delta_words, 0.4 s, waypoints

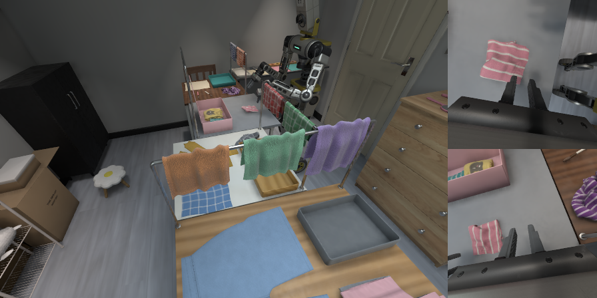R 186 654 1671, -63 77 -13, -20 0 98, 24. L 261 712 1476, -23 91 33, 97 17 20, 24. Base. Camera 1583, -4 64 77, 100 6 0

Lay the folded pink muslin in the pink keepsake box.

R right 0 ccw 1 L right 1 tipaway 0 B530500500
